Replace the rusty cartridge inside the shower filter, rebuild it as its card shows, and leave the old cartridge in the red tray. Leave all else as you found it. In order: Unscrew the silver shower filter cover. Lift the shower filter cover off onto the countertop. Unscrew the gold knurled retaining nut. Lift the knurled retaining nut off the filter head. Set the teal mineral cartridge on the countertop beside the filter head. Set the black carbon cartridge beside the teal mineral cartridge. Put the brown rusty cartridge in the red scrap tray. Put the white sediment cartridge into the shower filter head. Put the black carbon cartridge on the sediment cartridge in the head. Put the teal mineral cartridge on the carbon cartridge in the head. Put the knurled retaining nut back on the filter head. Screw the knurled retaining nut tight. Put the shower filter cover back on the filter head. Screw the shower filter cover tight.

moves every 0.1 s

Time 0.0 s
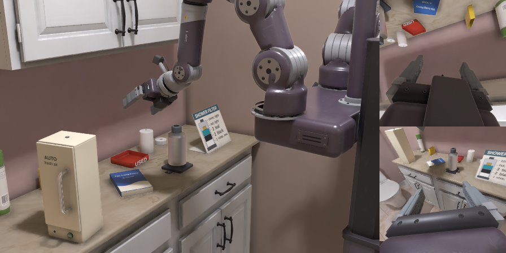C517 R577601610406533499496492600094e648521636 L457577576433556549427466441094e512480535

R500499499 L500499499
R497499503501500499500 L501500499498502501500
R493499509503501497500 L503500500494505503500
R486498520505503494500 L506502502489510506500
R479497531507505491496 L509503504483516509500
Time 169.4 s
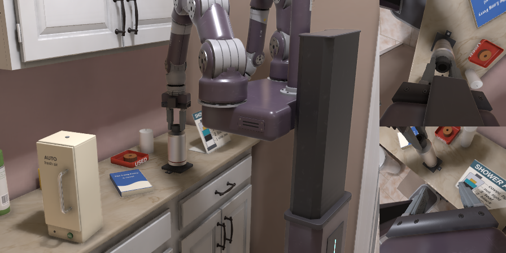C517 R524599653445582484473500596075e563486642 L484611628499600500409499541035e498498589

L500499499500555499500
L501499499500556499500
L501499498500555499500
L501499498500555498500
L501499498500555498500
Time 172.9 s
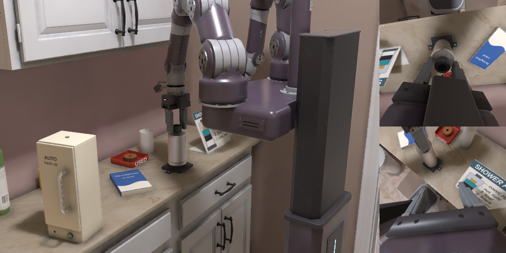C517 R524599653445582484473500596075e563486642 L484611628500600499430500429049e498499589

L500499499500447501500
L500499498500445501500
L500499498500444500500
L501499499500444500500
L500499499500445501500
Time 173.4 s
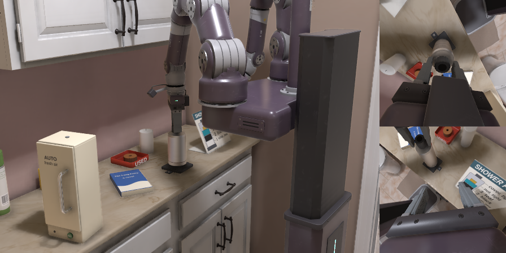C517 R524599653445582484473500596075e563486642 L484611628500600500527499404049e498499589

L500499498500446501500
L501499498500445500500
L500499499500445500500
L500499499500444501500
L500500499500445501500
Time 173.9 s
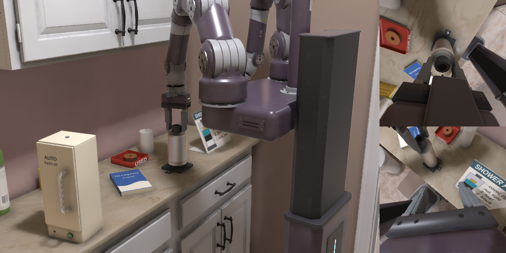C517 R524599653445582484473500596075e563486642 L484611628500600500597500475049e498499589

L500500499500445500500
L500499499500445500500
L500499499500445500500
L500499498500445500500
L500499498500445500500
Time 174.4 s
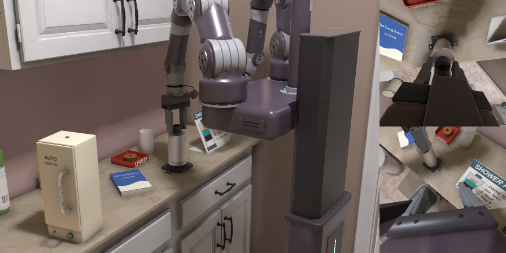C517 R524599653445582484473500596075e563486642 L484611628501600500570499571049e498499589

L500499499500445501500
L500499499500445501500
L501499499500445500500
L501499498500445500500
L500499498500446501500
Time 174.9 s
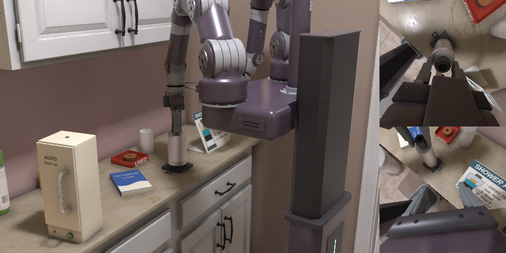C517 R524599653445582484473500596075e563486642 L484611628500600500485500599049e498499589

L500499499500445501500
L500499499500445501500
L500499499500445500500
L500499498500445500500
L500499498500444501500
